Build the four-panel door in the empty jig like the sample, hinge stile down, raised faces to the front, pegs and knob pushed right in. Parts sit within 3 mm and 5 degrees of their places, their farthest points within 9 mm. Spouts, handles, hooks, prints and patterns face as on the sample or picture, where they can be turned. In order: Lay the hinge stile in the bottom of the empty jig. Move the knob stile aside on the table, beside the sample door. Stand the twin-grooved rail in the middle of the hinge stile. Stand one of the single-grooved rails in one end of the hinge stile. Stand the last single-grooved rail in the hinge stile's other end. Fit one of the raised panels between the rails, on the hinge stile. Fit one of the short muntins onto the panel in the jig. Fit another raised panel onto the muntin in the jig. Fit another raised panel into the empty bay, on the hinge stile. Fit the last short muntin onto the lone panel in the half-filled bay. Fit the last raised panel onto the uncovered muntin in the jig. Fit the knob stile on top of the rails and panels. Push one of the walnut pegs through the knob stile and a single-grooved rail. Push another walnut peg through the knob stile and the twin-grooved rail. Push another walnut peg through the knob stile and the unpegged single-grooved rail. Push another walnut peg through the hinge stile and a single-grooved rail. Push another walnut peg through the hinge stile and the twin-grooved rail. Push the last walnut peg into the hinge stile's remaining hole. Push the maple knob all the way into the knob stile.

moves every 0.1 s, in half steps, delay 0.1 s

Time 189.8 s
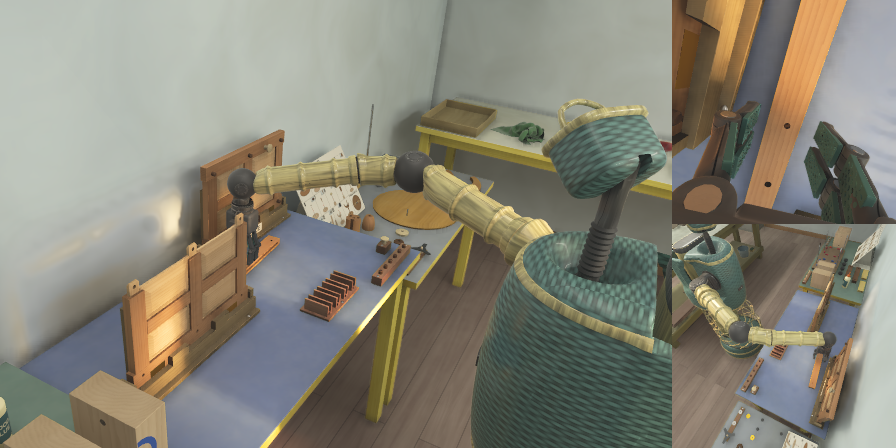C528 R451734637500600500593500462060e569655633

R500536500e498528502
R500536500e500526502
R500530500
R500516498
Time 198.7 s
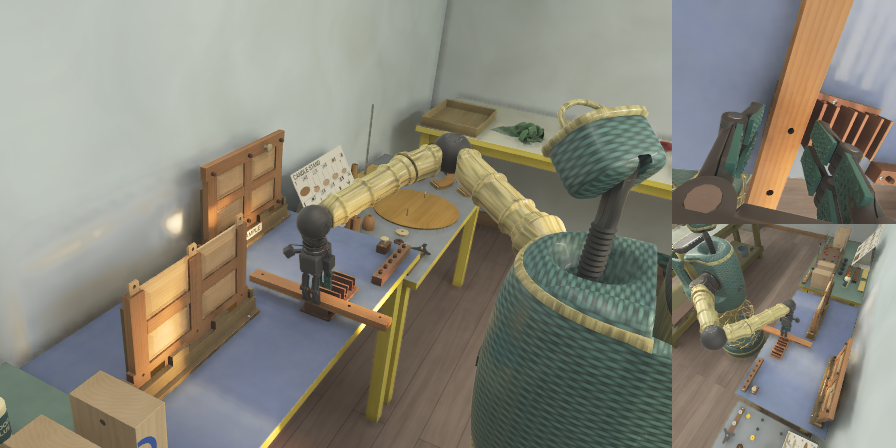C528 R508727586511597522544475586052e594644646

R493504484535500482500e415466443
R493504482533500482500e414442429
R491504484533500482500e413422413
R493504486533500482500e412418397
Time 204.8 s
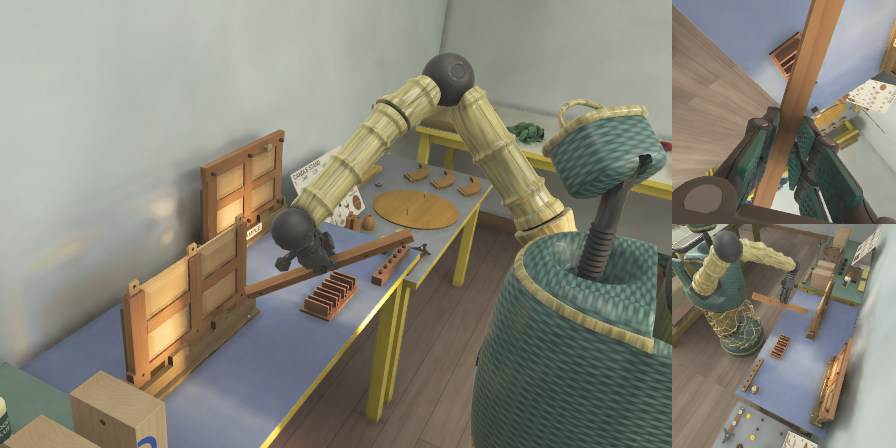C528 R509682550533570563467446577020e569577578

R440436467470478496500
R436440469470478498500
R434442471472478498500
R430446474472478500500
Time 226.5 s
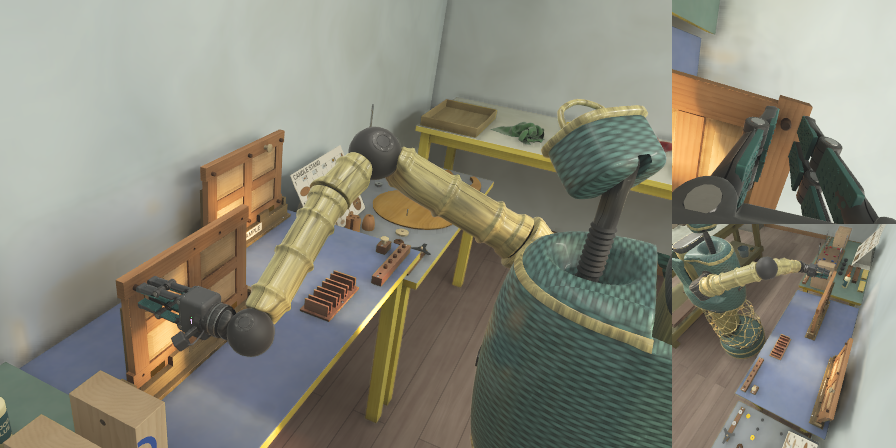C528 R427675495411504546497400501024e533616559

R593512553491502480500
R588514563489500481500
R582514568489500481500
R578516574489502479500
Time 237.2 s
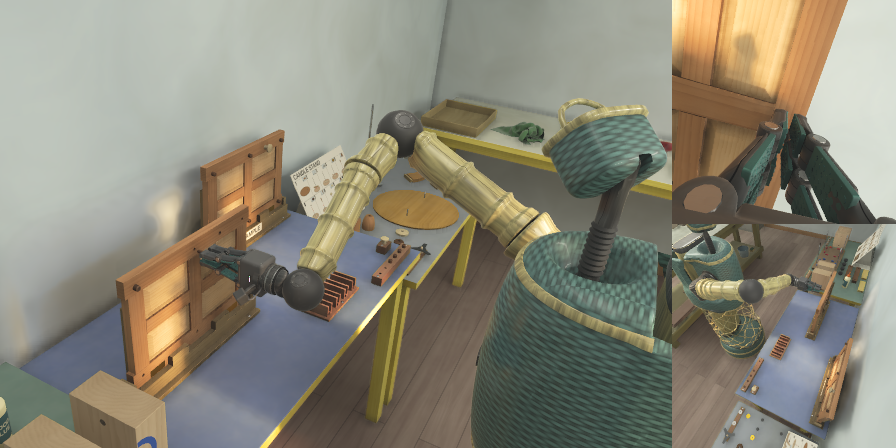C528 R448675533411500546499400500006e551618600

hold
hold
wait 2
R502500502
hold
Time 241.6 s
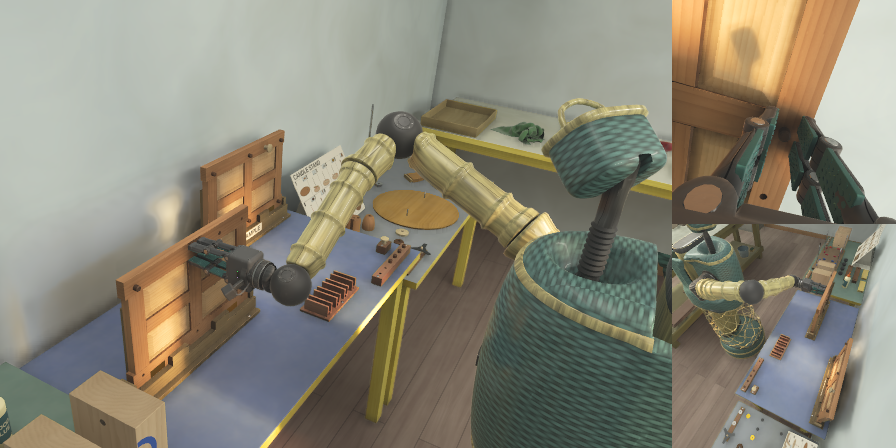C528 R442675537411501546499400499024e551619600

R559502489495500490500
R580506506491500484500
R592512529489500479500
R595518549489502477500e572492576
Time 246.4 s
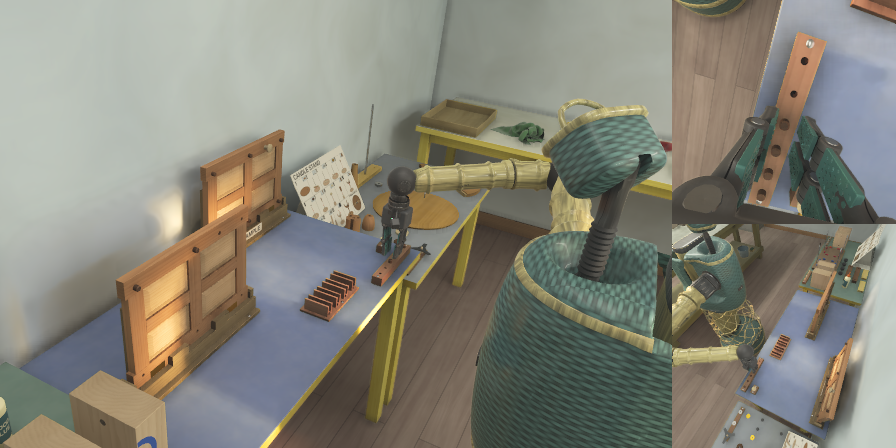C528 R565730653500600500411500545024e685659654

R500528500
R500522498
R500514498
R500506498
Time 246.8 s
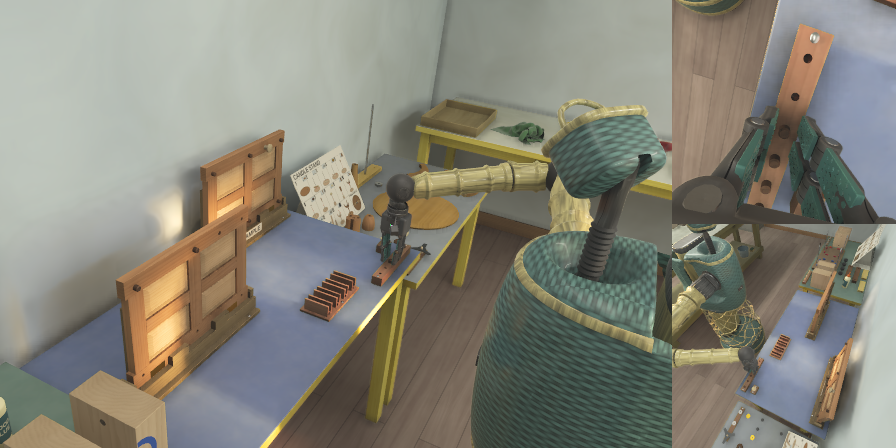C528 R565736653500600499411501545024e684659654

R500502498
hold
hold
hold
R500498500500500500476
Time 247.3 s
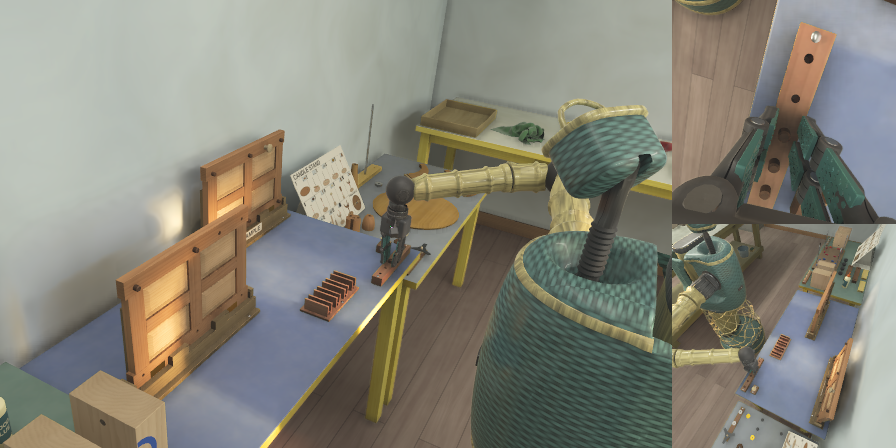C528 R565737653500600500411500545024e684659655

hold
hold
hold
hold
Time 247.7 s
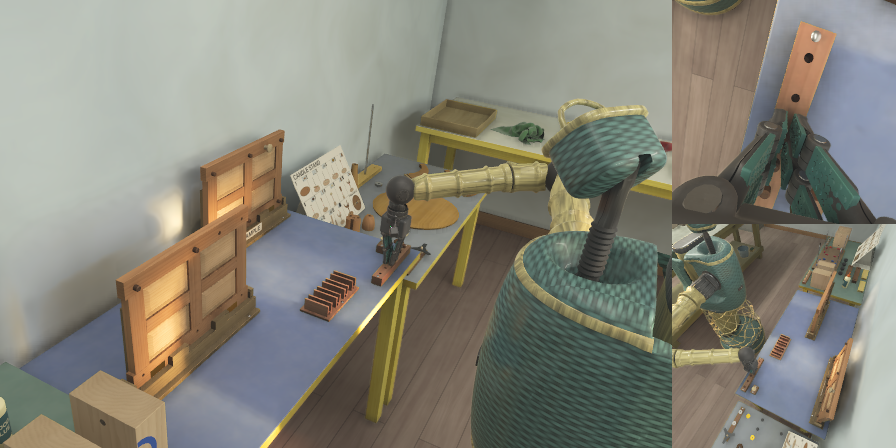C528 R565737653500600499411500545006e684659655

hold
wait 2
R500494498
R500486498
R500472498
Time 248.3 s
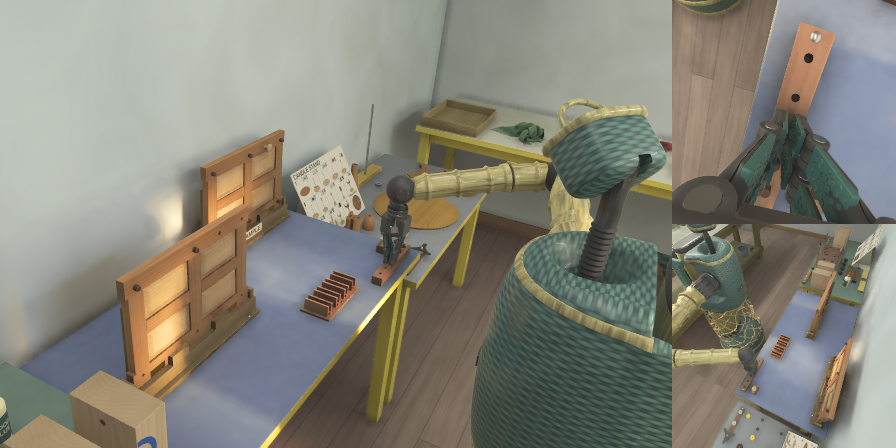C528 R565736653500600499411500545006e684659654

R498458496502500502500
R491440490504500508500
R483426481509500514500
R468424462511500521500
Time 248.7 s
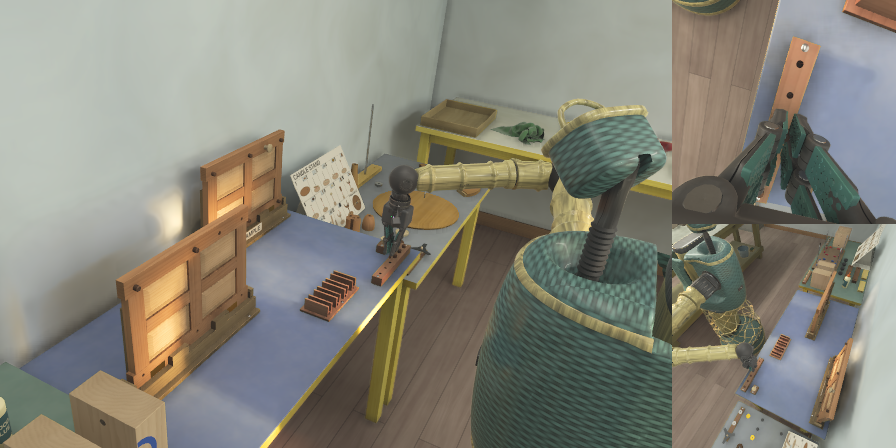C528 R564726652496600502411496545006e686659654

R453428444514500529500
R442436435516500531500
R438442429516500531500e486486505
R436450425516500531500
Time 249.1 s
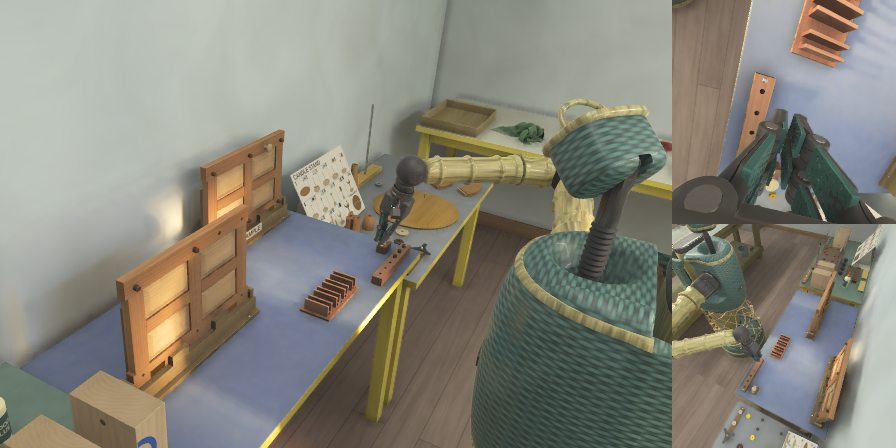C528 R554710640475596513414472543006e687657653

R434454425516500531500
R432456426516500533500
R432458426516500533500
R432460426516498533500
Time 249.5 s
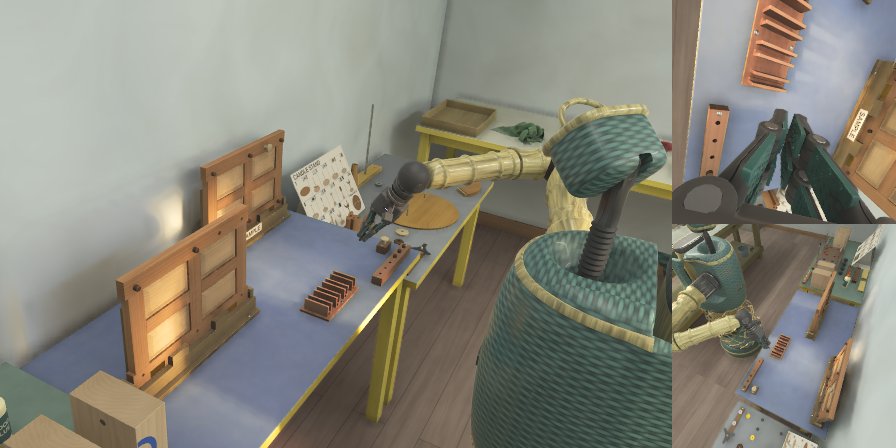C528 R539701624454585524424448539006e679650655

R430462424516498531500
R428464424516500531500
R426464426516500531500e404456499
R426466428516500531500e396462496
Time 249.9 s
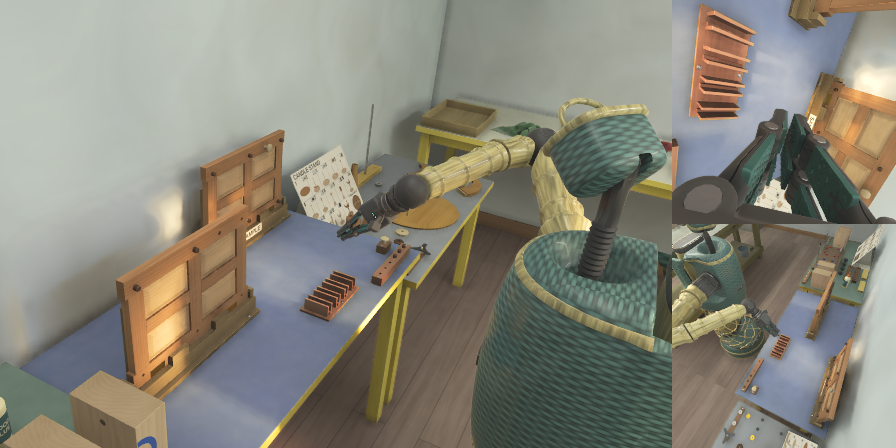C528 R524692607436569534438428531006e662639656

R426466428516500533500e385462490
R424466428516498533500e381464484
R422468428518498531500e373472479
R420470432518500531500
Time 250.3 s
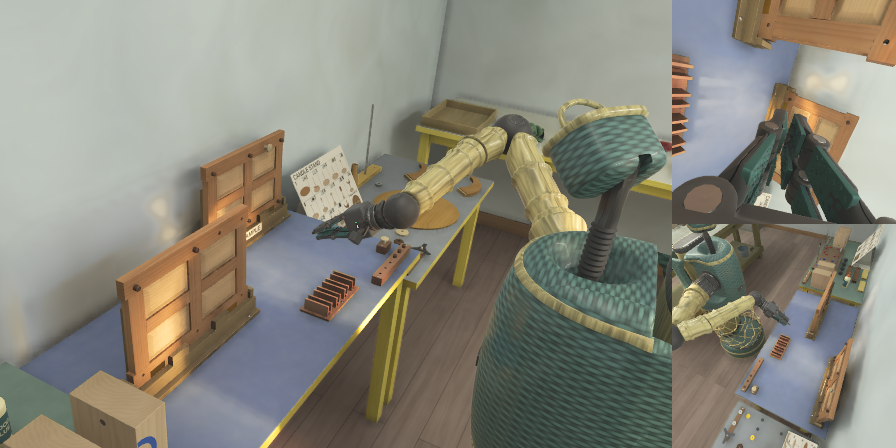C528 R508685592422548540458412522006e638630653

R418470434516500531500
R415472439516500531500
R411472443518500533500e374500459
R405476455518500533500
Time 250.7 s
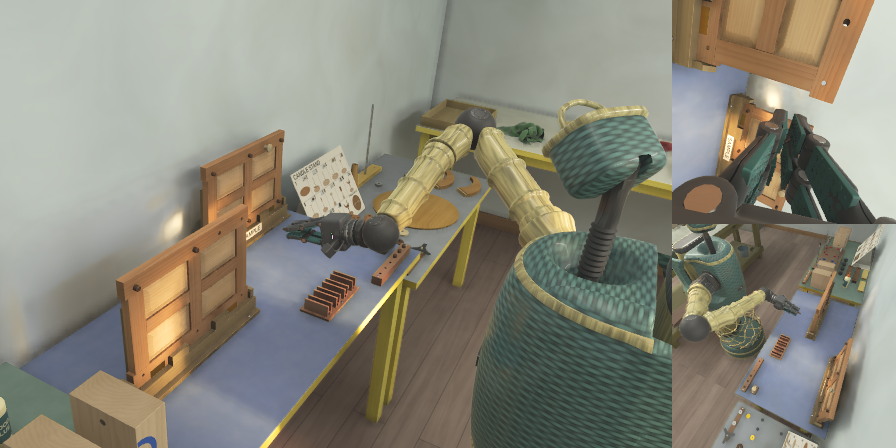C528 R490678578414523545479403511006e609626646

R406480471516500529500
R423488492513500521500
R444494509509500514500
R469498514
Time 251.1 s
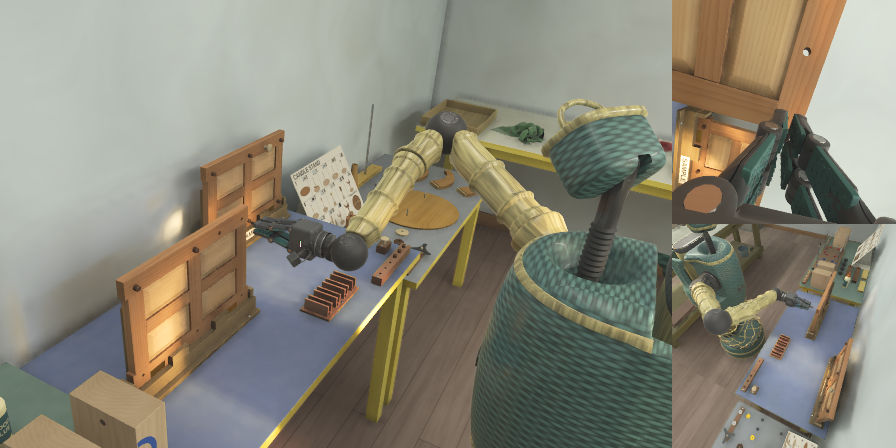C528 R471675572411502546498400501006e588627637

R487500511
R496500504
hold
R500500502
hold
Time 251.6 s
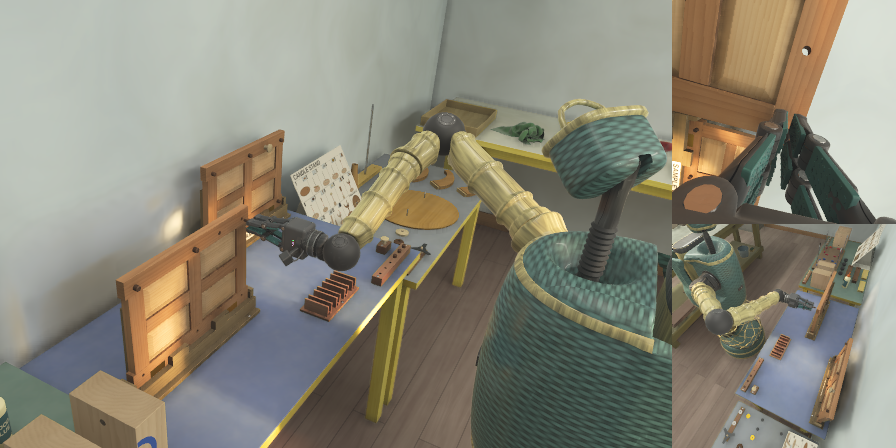C528 R468675574411500546500400500006e586628637

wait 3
R500500500
hold
hold
R494500502
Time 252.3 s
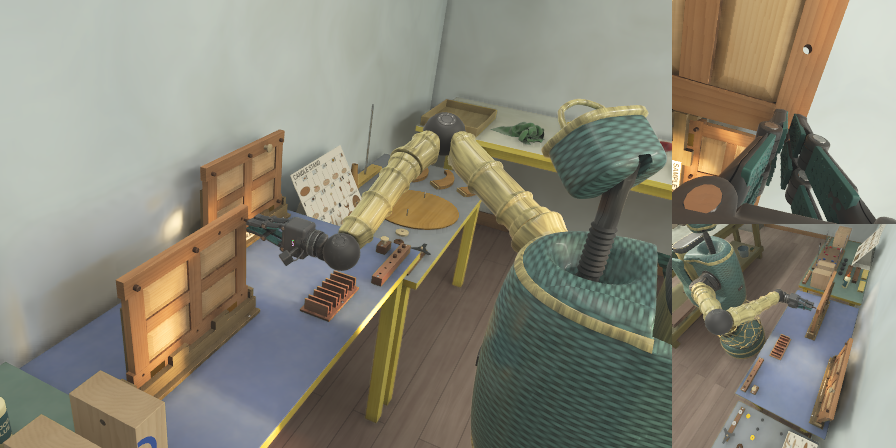C528 R468675574411501546499400500006e586628637

R488500507
R484500509
R480500509
R480500509
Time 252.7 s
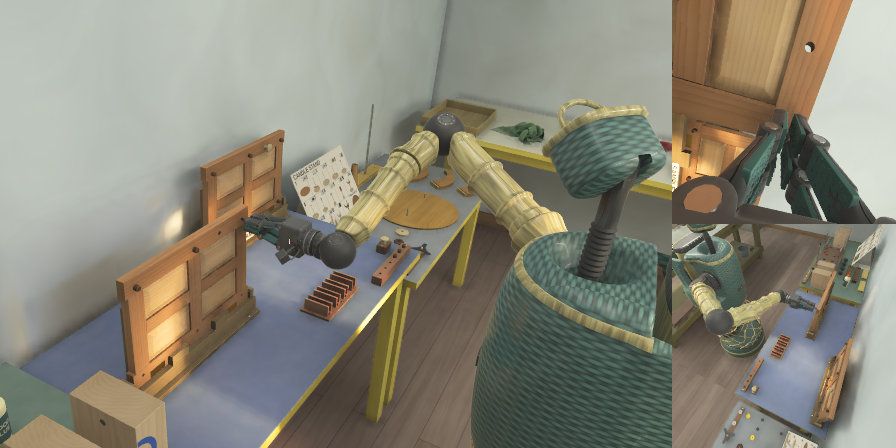C528 R466675576411501546499400500006e586628637

R479500511
R481500511
hold
hold
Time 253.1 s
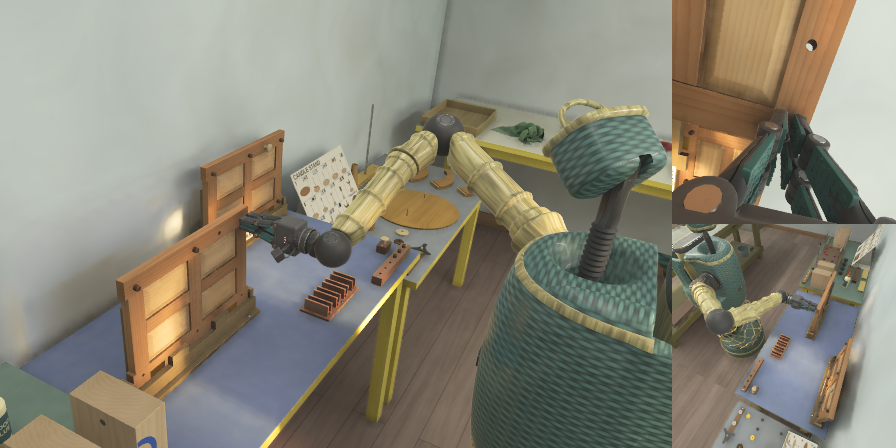C528 R463675577411501546499400500006e585628636

hold
R492500504
R488500505
R482500509
R479500511
R479500511
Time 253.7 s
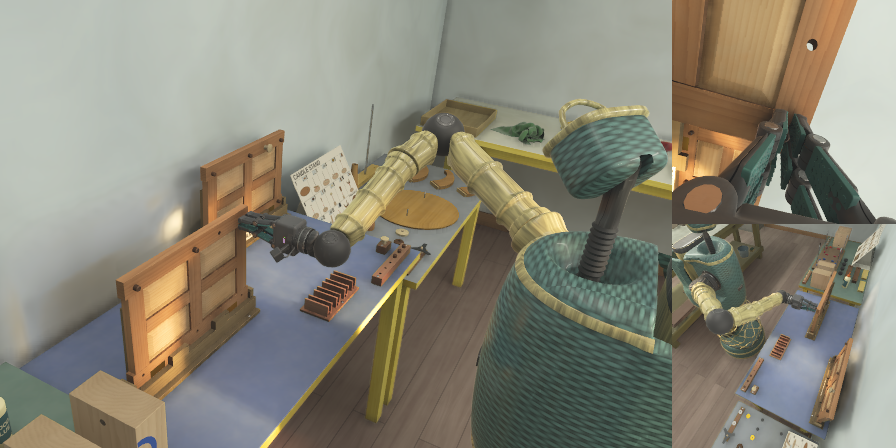C528 R463675577411501546499400500006e585628636

hold
R481500511
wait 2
R486500507e500508504
R492500504
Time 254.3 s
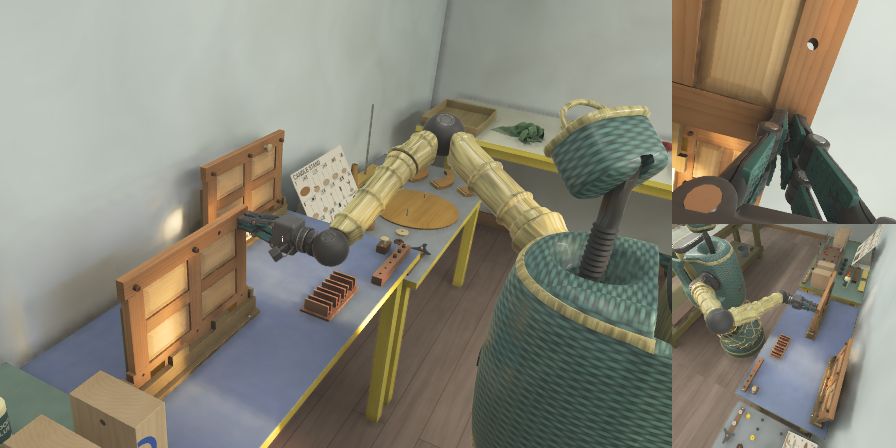C528 R462675578411501546499400500006e585628636

R496500502
R500500500500500500518
R502500498
hold
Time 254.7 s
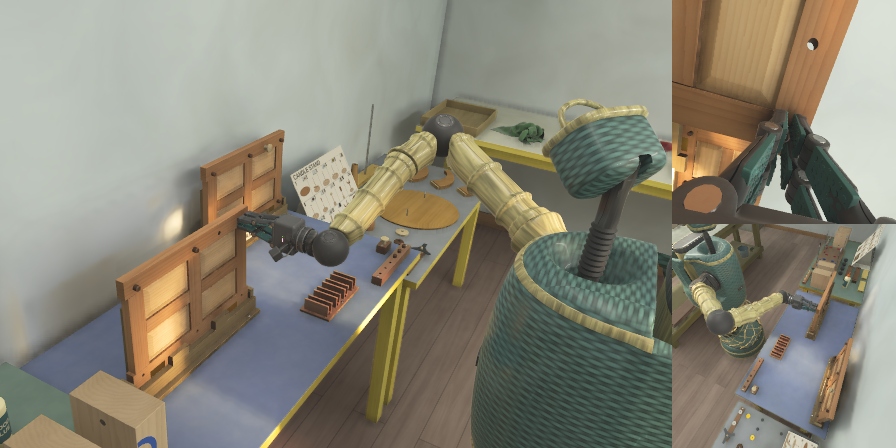C528 R462675578411501546499400500007e585629637

hold
hold
hold
R504500498
R512500493
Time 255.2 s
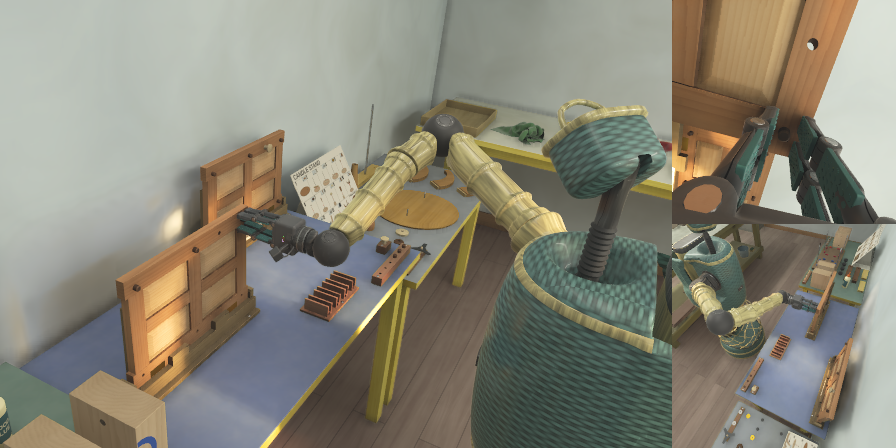C528 R462675578411501546499400500024e585629637

R531500488498500496500
R551502485496500492500
R574506500491500484500
R589514519489500477500
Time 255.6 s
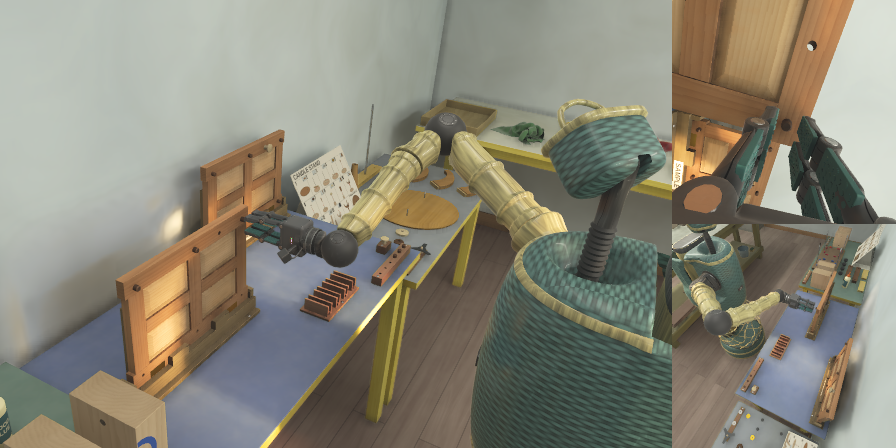C528 R469675575411504546496400502024e588628638

R592520537487500473500
R589522547485500473500e613504544
R583526556484500471500e620508542
R581526562484502471500e622510535
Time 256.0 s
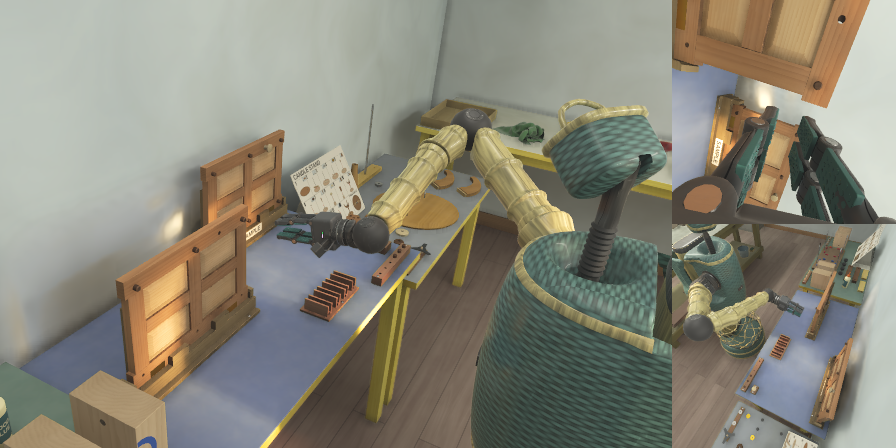C528 R488679582414524544478403511024e609627646

R580526564484502471500e624516531
R578528564484500471500
R576528564486500471500
R576528566487500473500
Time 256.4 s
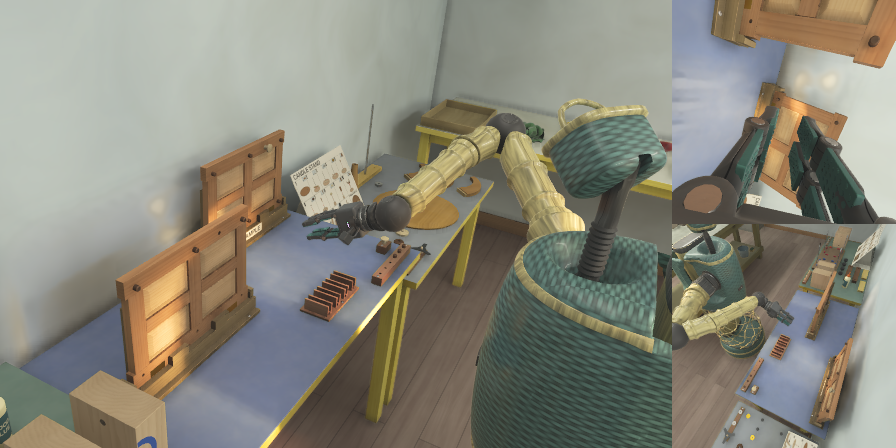C528 R506685596422547540458412521024e636630653

R572528566485500473500
R572530568484500471500
R570532570486502471500e594550503
R570532568486502471500
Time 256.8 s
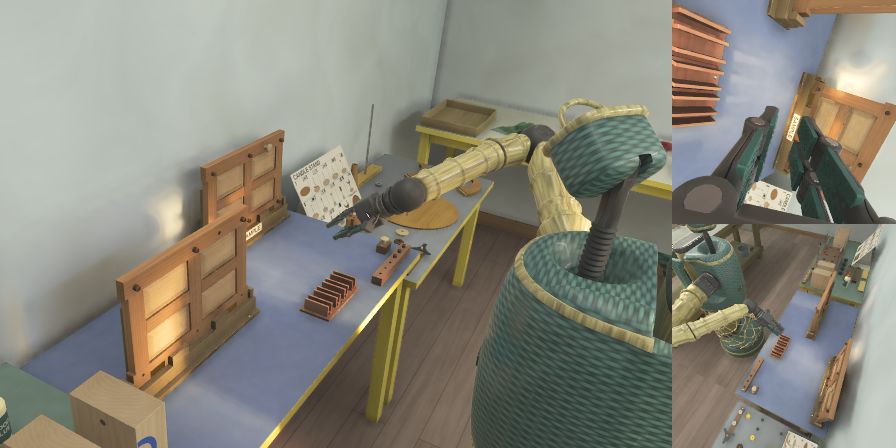C528 R522692611433566534441425530024e661638655

R570534570486500471500
R568534570487500473500
R568536570486502471500
R566536571486502471500
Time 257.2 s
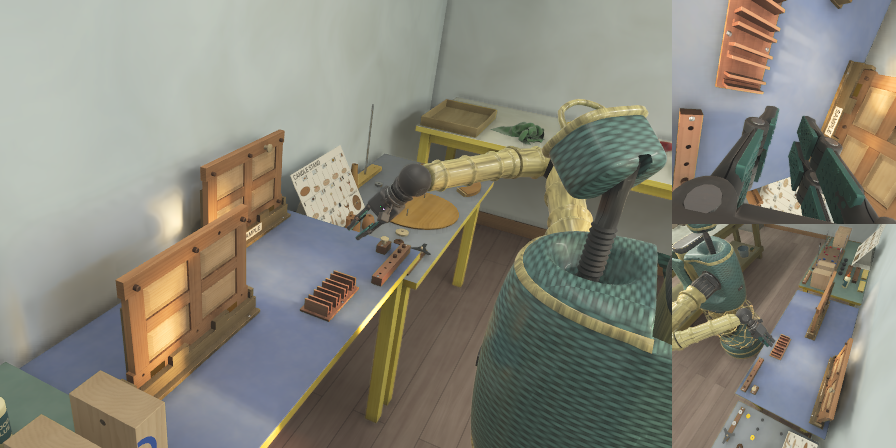C528 R537699626448582526427442537024e679650655

R566538571486502471500
R566542569486500471500
R564544569486500471500
R562546571486502471500
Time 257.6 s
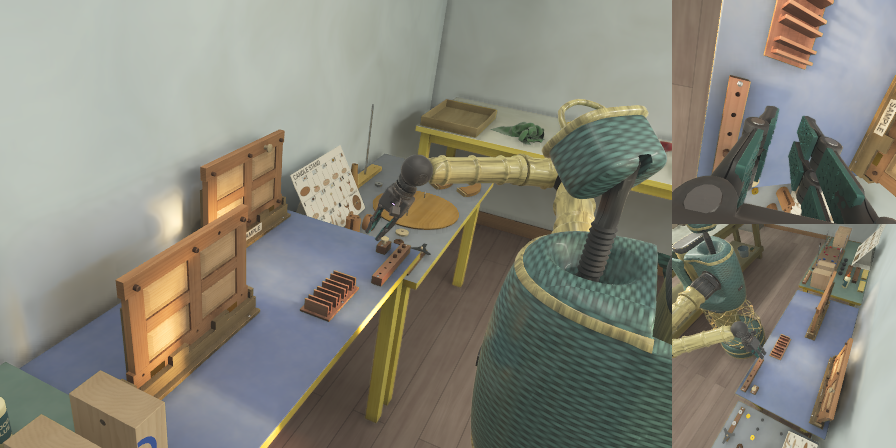C528 R552707641467593516417463542024e689659653

R560552569488502471500
R555558563488500471500
R547562552489500473500
R534558538491502476500
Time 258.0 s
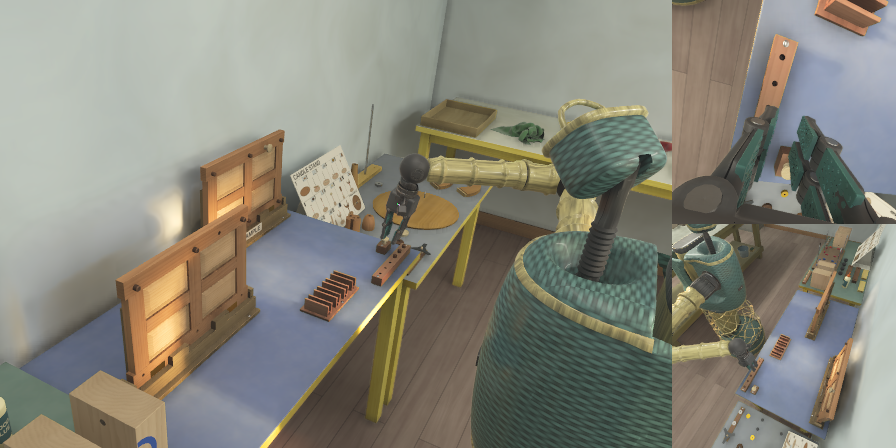C528 R565719656487599505412486545024e693663652

R519542521495502482500
R508524508497500490500
R500508502
hold
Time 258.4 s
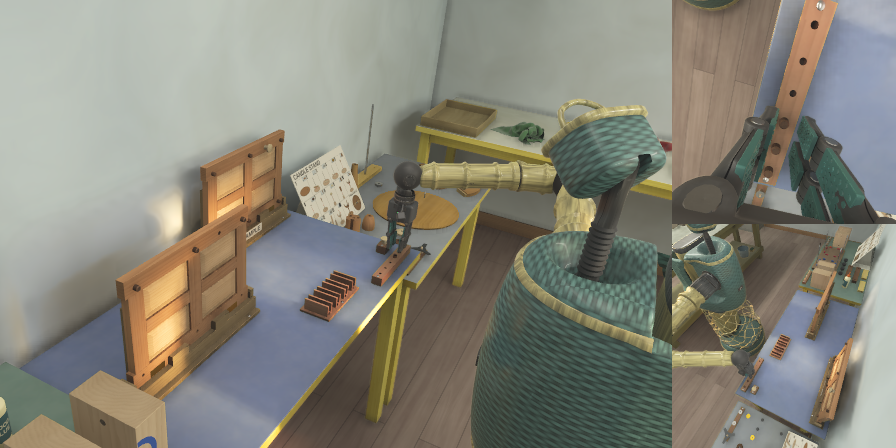C528 R570729662499600499411500545024e690662653

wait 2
R500498498
hold
R500498496
hold
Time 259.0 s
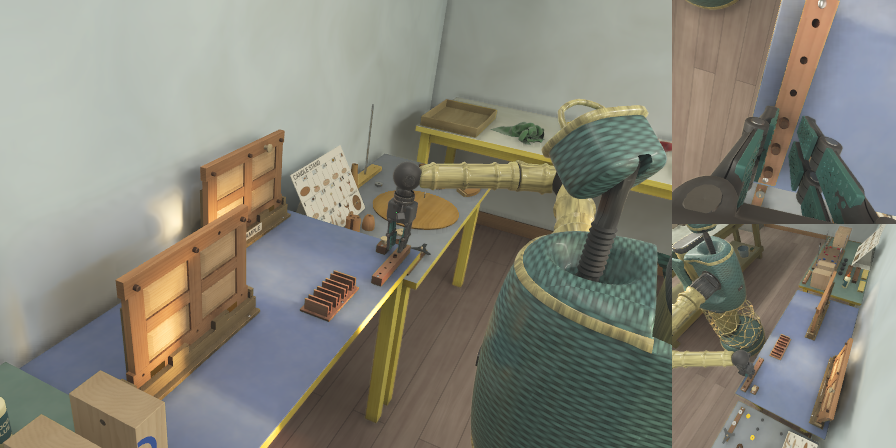C528 R570729662499600500411500545024e690662653

R498498498
hold
hold
R500502498
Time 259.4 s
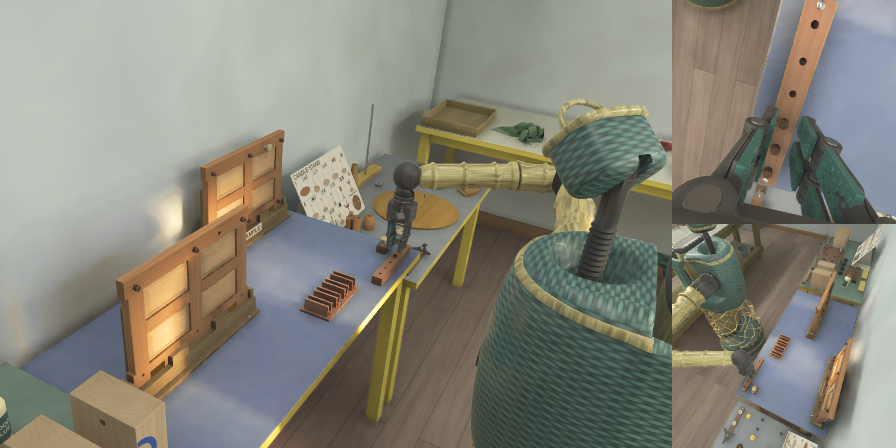C528 R569729661499600500411500545024e689662653

R500510500
R500520500
R500528498
R500528498
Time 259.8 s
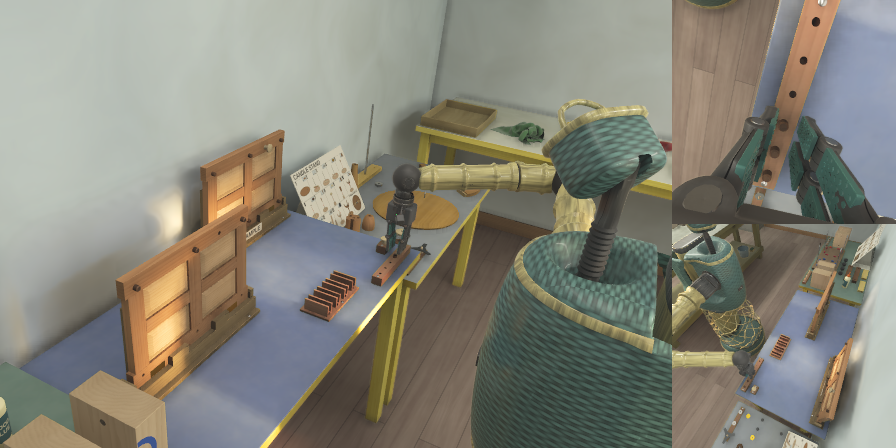C528 R569731662499600500411500545024e689662653

R500522498
R500514500
R500506500
R500502498
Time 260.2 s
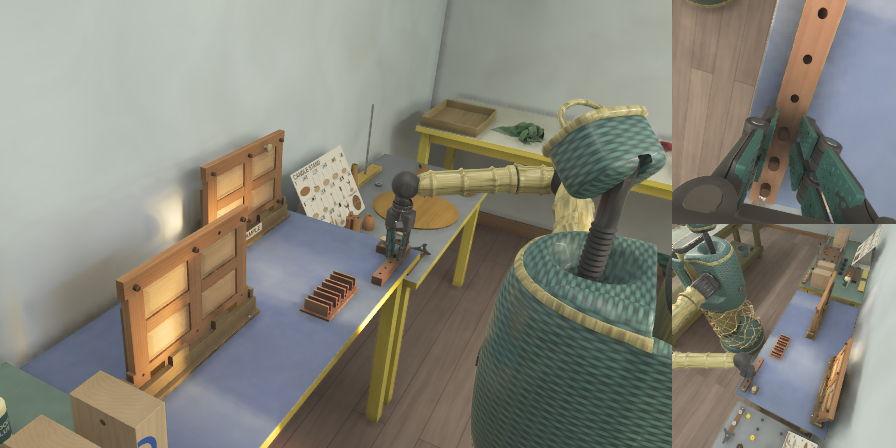C528 R570736661500600500411500545024e689662653

R500500498
hold
hold
R500498498500500498476
hold
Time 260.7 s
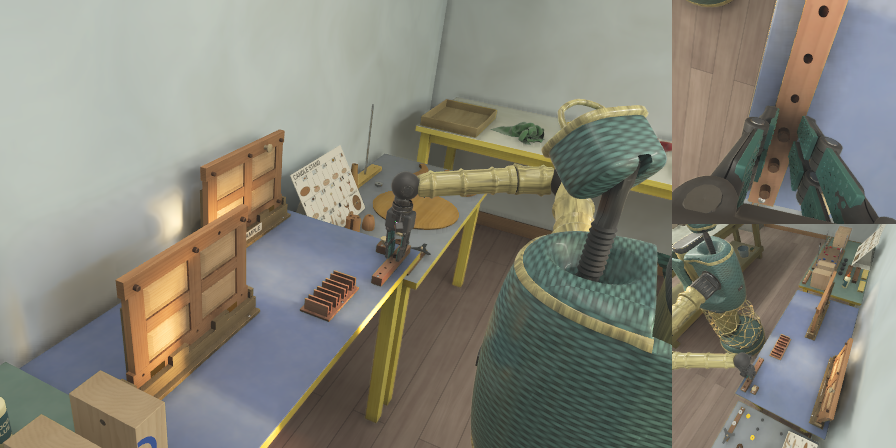C528 R570737662499600500411500545024e689662653

hold
hold
hold
hold
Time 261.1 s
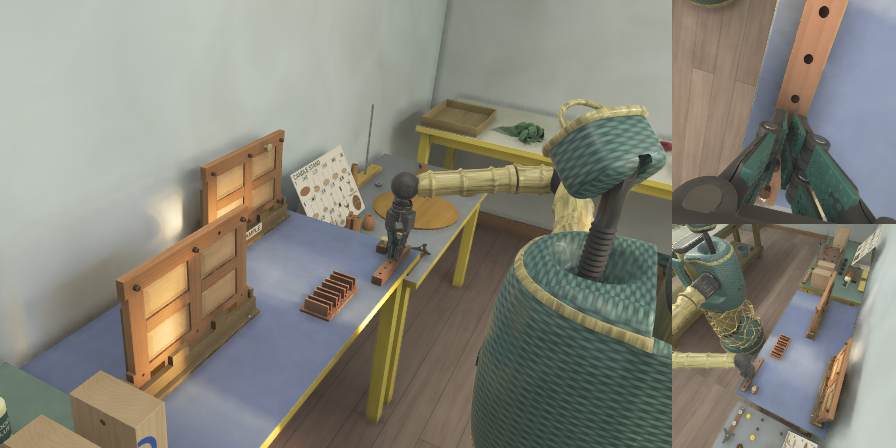C528 R570737661500600500411500545006e688662653

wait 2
R500494500
R500488500
R500474498
R498458496502500502500
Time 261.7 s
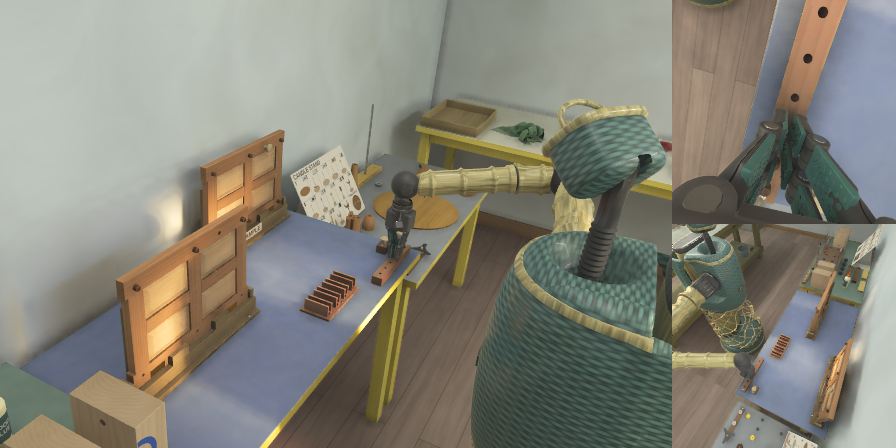C528 R570736662500600500411500545006e688662653

R491442488502500504500
R485434475504500508500
R469442450507500514500
R454454428509500518500
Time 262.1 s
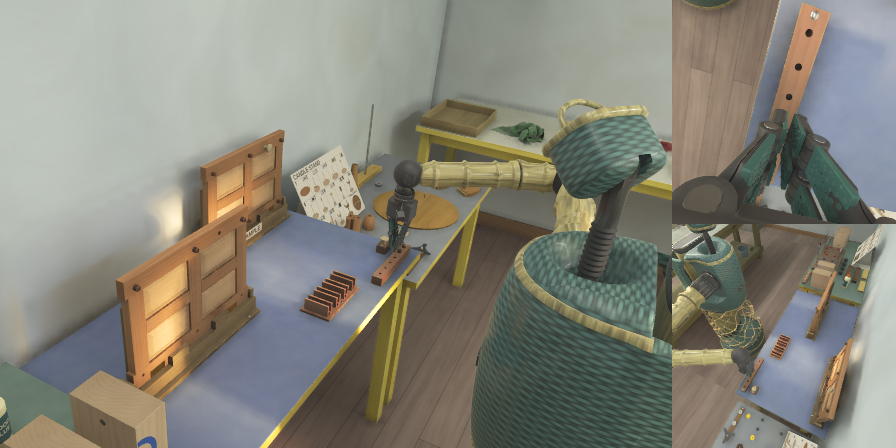C528 R568724659497600502411496545006e690661653

R445468417509500518500
R441480413509500518500
R441488411509500520500e460474508
R441492409509500520500e458476510
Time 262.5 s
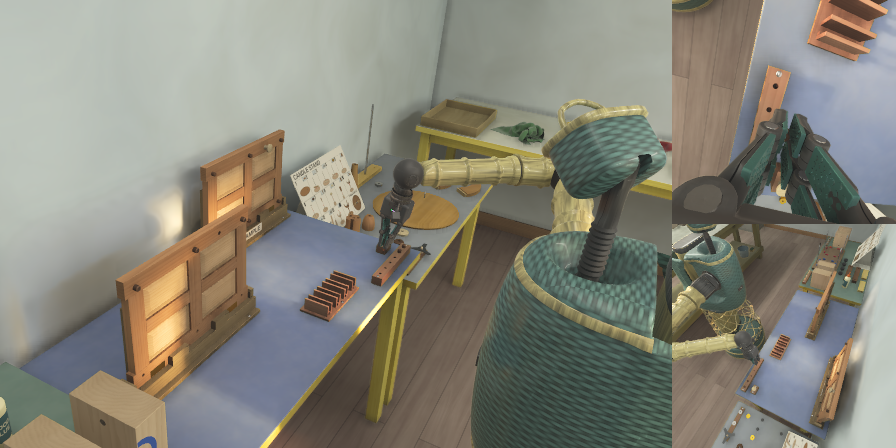C528 R557717642484598509412482545006e685656654

R441496409507500520500e448468509
R441498411507498520500
R441500411509498520500
R439502409509500520500
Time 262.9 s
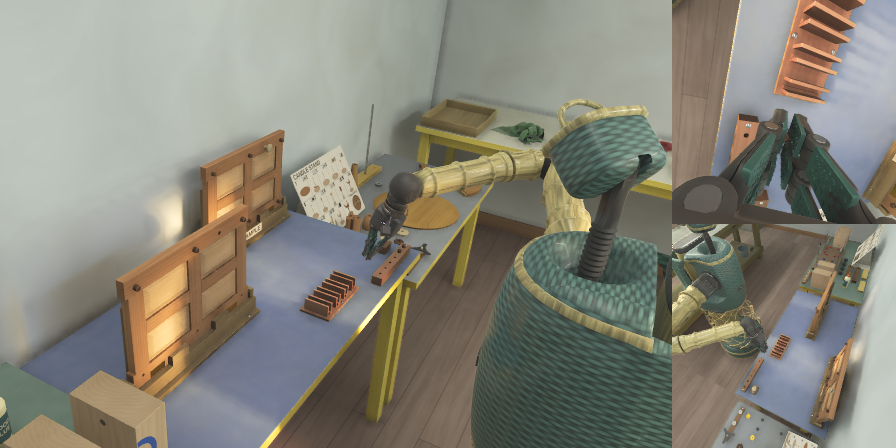C528 R545716623471594516416467543006e674649656

R439502409509500520500
R439504411509500520500e400462499
R439506411509500520500e392468498
R437506411509498520500e381470490
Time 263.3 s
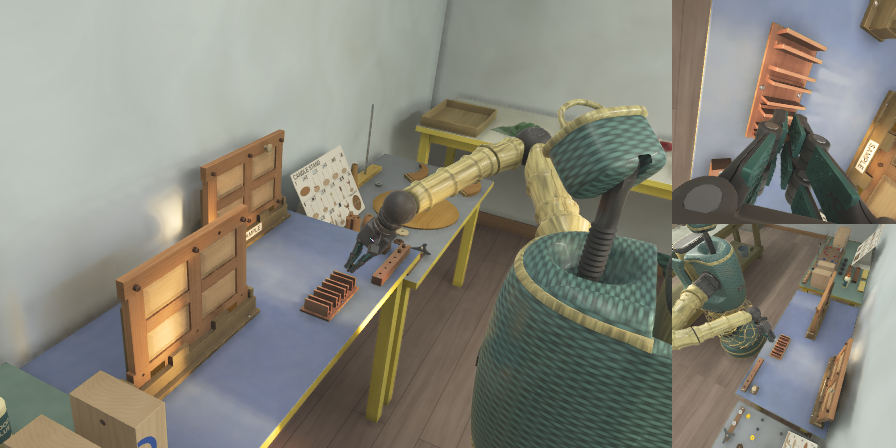C528 R532716603458588523422452540006e653638656

R437506411509498520500e377470485
R437506411509500520500e369478477
R437508413509500520500e364488471
R437510413509498520500e364494463
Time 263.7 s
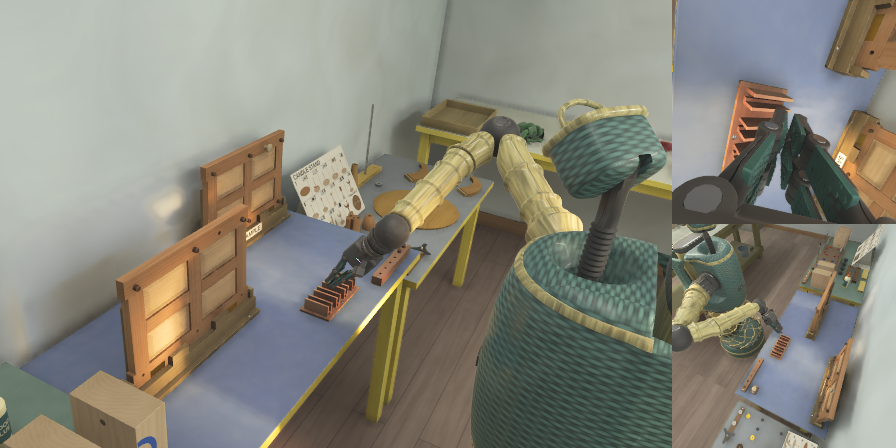C528 R519717585446579529430439536006e626632652

R437510413509498520500e363500455
R437508413509500520500e363504445
R437508415511500519500e367510441
R437510415511500519500e372514437
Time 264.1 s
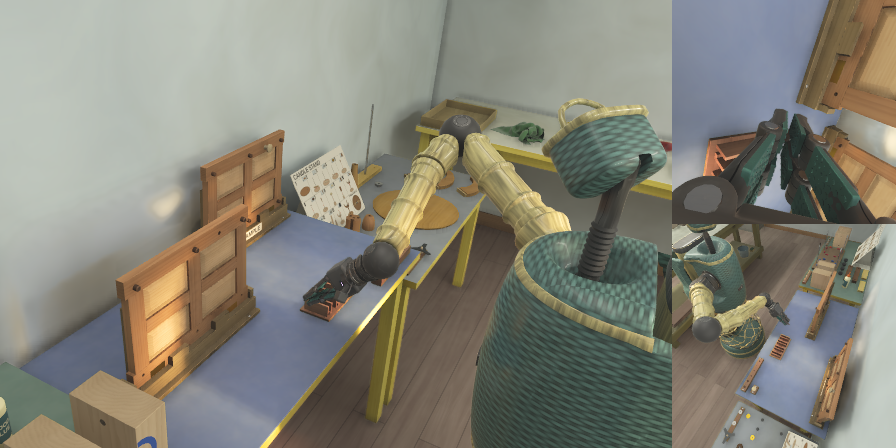C528 R505720566436569534439427532006e595631643

R437510415509500520500e376522427
R437510415509500520500
R437510415511498519500
R435510415511498519500
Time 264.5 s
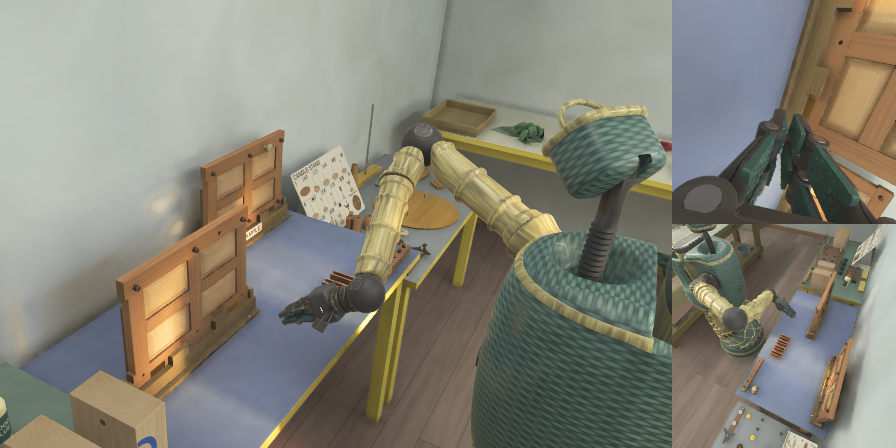C528 R491722548427556539450417526006e568635627

R435510417509500520500
R436512419509500518500e415532412
R434512419511498517500e423534412
R432512420511498519500
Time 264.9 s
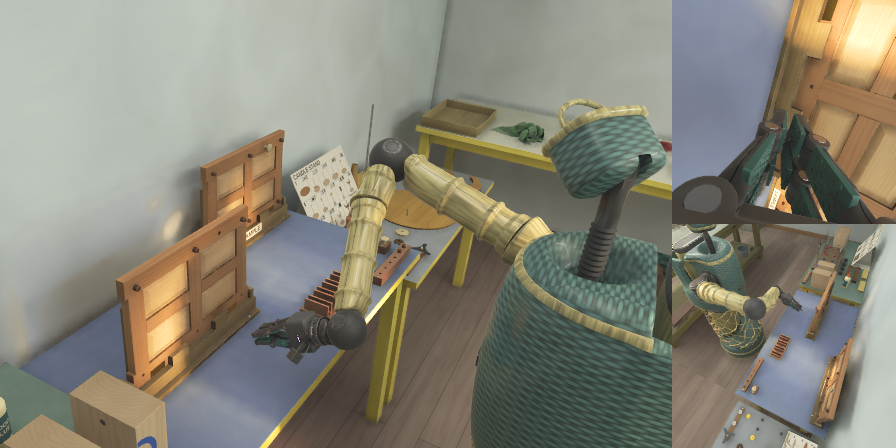C528 R477724529420543542462409520006e547640607

R432512422509500520500
R430512424509500520500
R428512426511498519500
R426512428511498517500
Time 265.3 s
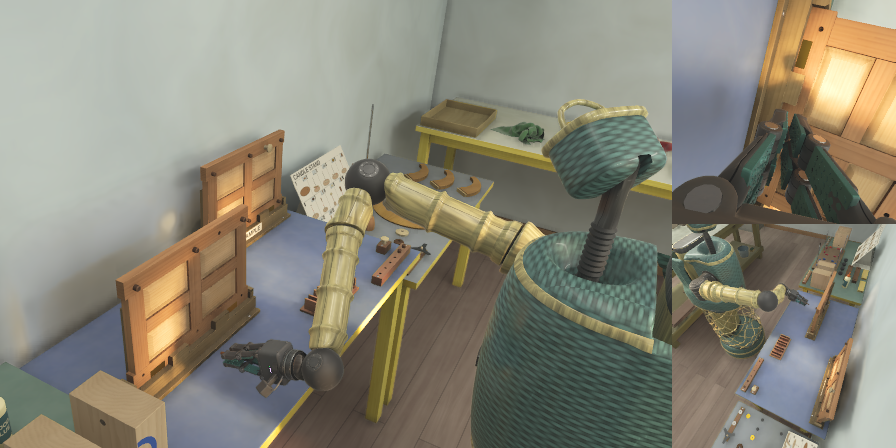C528 R461727512415527545476404513006e532647586

R422512432509498518500
R419514438509498518500
R411512451509500518500
R410510467509500518500
